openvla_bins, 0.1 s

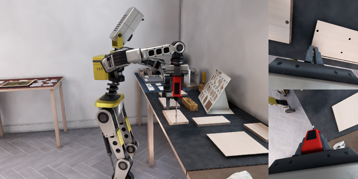R 224 -11 1253, 2 97 24, 99 1 -15, 42. L 254 129 1792, 4 97 25, 10 24 -97, 6. Base. Camera 1432, -3 -97 -25

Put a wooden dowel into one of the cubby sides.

128 128 128 128 128 128 74 128 129 128 128 128 128 0 128 128 128
